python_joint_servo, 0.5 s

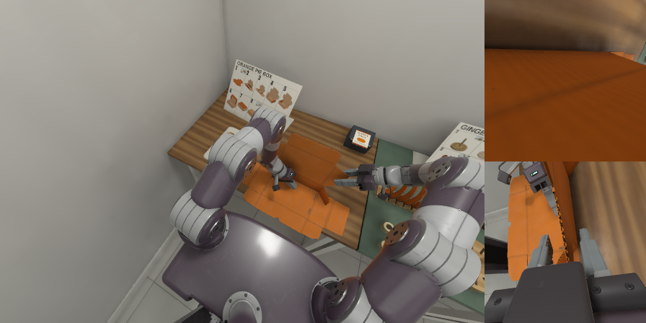R joints 14 57 10 79 -130 -67 44, 501 -135 168, -9 75 -66, 99 1 -12, 40. L joints -6 62 26 85 -80 -39 91, 459 9 16, 15 -64 -76, -1 -76 64, 0. Torso joints 818. Base. Camera -1 33 840, 47 27 -84, 50 -87 0
right.servo_j([0.239, 0.998, 0.168, 1.375, -2.265, -1.169, 0.777])
right.gripper.move(0.040)
left.servo_j([-0.099, 1.074, 0.452, 1.486, -1.399, -0.683, 1.589])
left.gripper.move(0.000)
torso.move(0.818)
base.move(0.000, 0.000, 0.000)

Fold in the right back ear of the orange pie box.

right.servo_j([0.278, 0.993, 0.142, 1.350, -2.305, -1.229, 0.820])
left.servo_j([-0.103, 1.088, 0.456, 1.470, -1.382, -0.667, 1.573])
